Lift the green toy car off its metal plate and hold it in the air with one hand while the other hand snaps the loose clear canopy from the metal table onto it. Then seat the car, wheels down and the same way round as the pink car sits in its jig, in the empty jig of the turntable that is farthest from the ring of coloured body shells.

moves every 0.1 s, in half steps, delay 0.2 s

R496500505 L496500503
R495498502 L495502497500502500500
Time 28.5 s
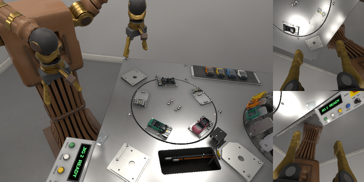C544 R440617363500600500421500439100e372534395 L505616437500600499420500440100e491547515

R491498500 L491508487500506500495
R482498496 L480522462500516500500
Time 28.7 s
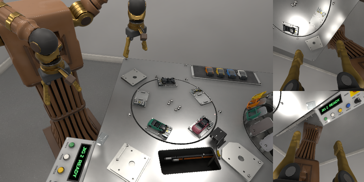C544 R440617363500600500421500439100e372534395 L505616437500600499420500440100e491547515

R474498490 L469540435500526500495
R465498486 L457554409500536500500
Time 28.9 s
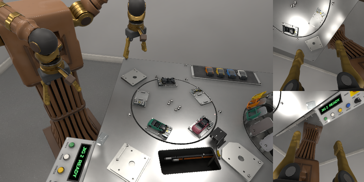C544 R440617363500600500421500439100e372534395 L504617436500600500419500441095e491547514

R457498482 L448564394500542500495e508520347
R456498481 L445570386498546499500e505532339
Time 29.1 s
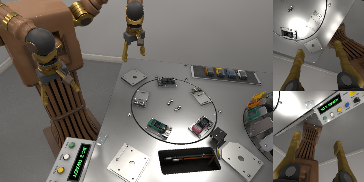C544 R438617362500600500421500439100e371533395 L502620430500600500415500447090e491547509

R457498484 L444572383498546499495e500544339
R464498487 L444572383497548501500e493554340
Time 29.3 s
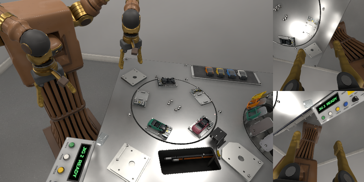C544 R435617360500600500421500439100e369532394 L498625421500600501410500457085e491546500

R473498492 L442572382497546501494e486564341
R482498496 L442572382497548501500e478574344
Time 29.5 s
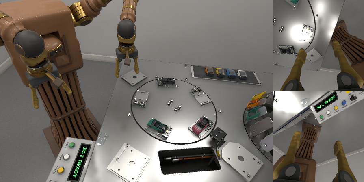C544 R431617358500600500421500439100e366531393 L495631412500600501405501469080e492548489

R489498499 L443572381497548501495e471584350
L443572381498548499500e462594354
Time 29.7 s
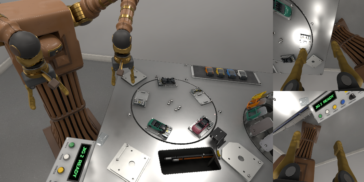C544 R429617357500600500421500439100e364531393 L490637402500600501402500482074e491551478

L442572382498546499495
L442572382498546499500
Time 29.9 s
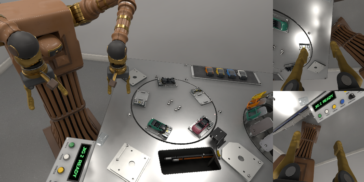C544 R429617357500600500421500439100e364530392 L486643393500600501400500495069e489555468

L442572384497546501495
L443570387497546501500
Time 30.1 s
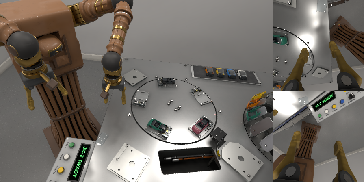C544 R429617357500600500421500439100e363530392 L482649383500600501400500508064e486561458

L446568393498544499495
L453556412496538498500
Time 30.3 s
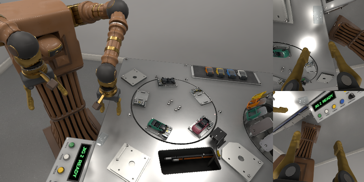C544 R429617357500600500421500439100e364530392 L478655373500600501402499520059e481568448

L463542437496530498500
L475524464496520498500
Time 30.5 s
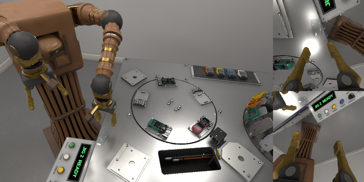C544 R429617357500600500421500439100e364530392 L474660364500600502405499532054e475576440

L486512487
L493502501498504499500
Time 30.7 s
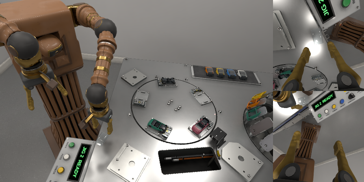C544 R429617357500600500421500439100e364530392 L471664358500600501408499540054e469583434

hold
hold
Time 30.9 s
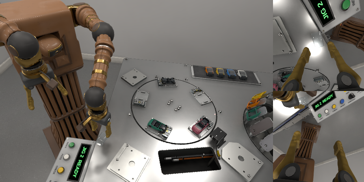C544 R429617357500600500421500439100e364530392 L470665357500600501409499542054e467586432

hold
hold
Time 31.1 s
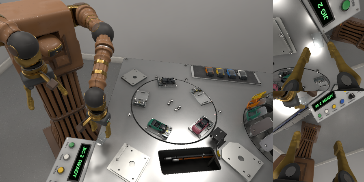C544 R429617357500600500421500439100e364530392 L470665356500600501409499543054e466586432

hold
R496498505
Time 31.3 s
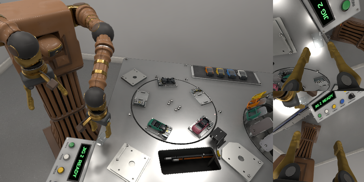C544 R429617357500600500421500439100e364530392 L470665356500600501409500542054e466586432

R495496506 L497496512
hold
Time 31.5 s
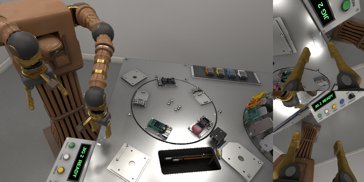C544 R429617357500600500421500439100e364530392 L471665356500600501409500542054e466586432

hold
hold
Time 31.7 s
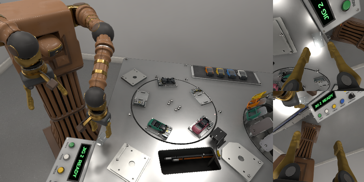C544 R429616357500600500421500439100e363530392 L471665356500600500409500542054e467586432

hold
L495506511500500500494
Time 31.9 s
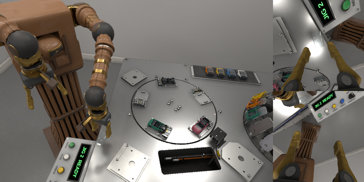C544 R428616358500600500421500439100e363530393 L471664356500600500409500542054e467585432

L493518510
L492536512
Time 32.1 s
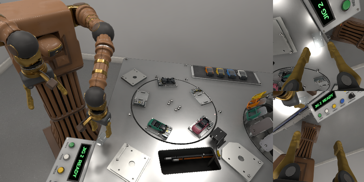C544 R428616358500600500421500439100e363530393 L471664356500600500409500542054e467585432

L492548512498502499500
L494552513
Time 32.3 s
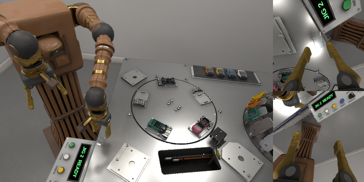C544 R428616358500600500421500439100e363530393 L471666356500600501409499542048e467586432

L495546511
L497532512
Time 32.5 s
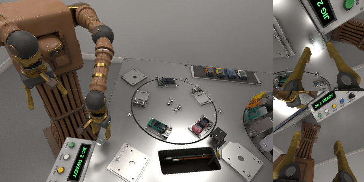C544 R428616357500600500421500439100e363530393 L470670357499600500409499543048e466588431

L496520509
hold
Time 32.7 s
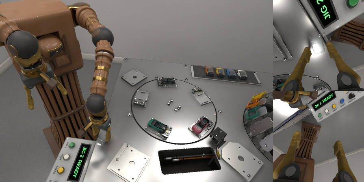C544 R428616358500600500421500439100e363530393 L470674357500600500410500543048e466591431

L495504511
hold
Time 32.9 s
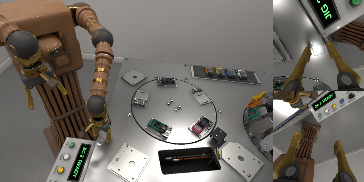C544 R428616358500600500421500439100e363530393 L470676357500600500410500543048e466592431

hold
L494498513501500498483
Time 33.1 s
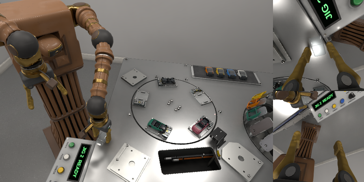C544 R428616358500600500421500439100e363530393 L470676356500600500410500543048e465593430

hold
hold
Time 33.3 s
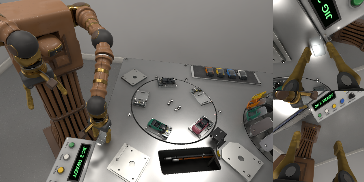C544 R428616358500600500421500439100e363530393 L470676356500600500410500543047e465593430

L494498513500502500500
hold
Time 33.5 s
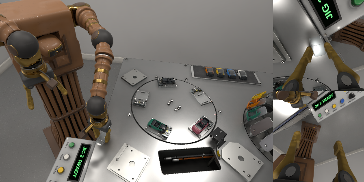C544 R428616358500600500421500439100e363530393 L470677356500600500409500542035e465593430

L494498513500502500494
L494498513
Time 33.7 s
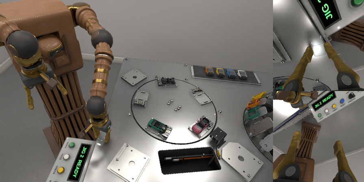C544 R428616358500600500421500439100e363530393 L470677356500600500410500543035e465593430

hold
hold
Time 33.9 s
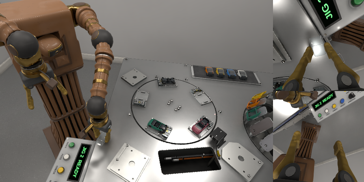C544 R428616358500600500421500439100e363530393 L470677356500600500410500543035e465593430

hold
hold
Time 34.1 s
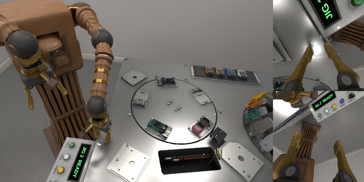C544 R428616358500600500421500439100e363530393 L470677356500600500410500543035e465593430

L491498514
hold
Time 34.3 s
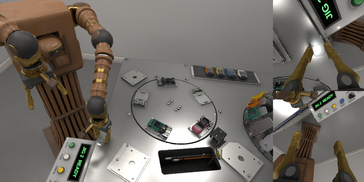C544 R428616358500600500421500439100e363530393 L470677356500600500410500543035e465593430

hold
hold
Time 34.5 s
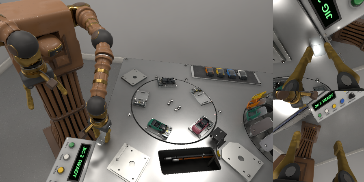C544 R428616358500600500421500439100e363530393 L470677356500600500410500543035e465593430

hold
L494486513500498500500
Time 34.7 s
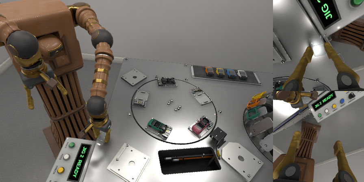C544 R428616358500600500421500439100e363530393 L470677357500600500410500543035e465593430

L495470511500492500500
L498446510500478500500
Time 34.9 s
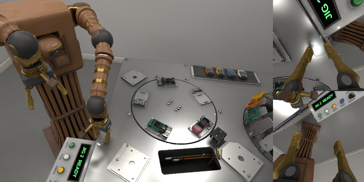C544 R428616358500600500421500439100e363530393 L470677357500600500410500543035e465593430

L497434512500464500500e491502496
L499444511500448500500
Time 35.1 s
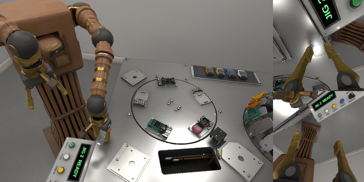C544 R428616358500600500421500439100e363530393 L470674356500600500409500540035e466592431

L499468515502438501500
L502488514503430499500
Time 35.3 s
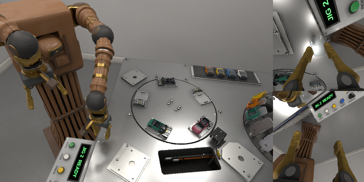C544 R428616358500600500421500439100e363530393 L471669356500600499405500530035e466588431

L501496512501428498500
L501498512501426498500
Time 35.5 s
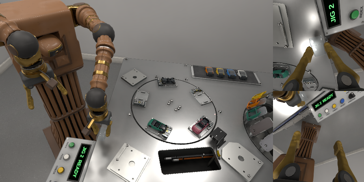C544 R428616358500600500421500439100e363530393 L471666357500600500401500513035e467587432

L503498512501426498500
L504498511500426500500
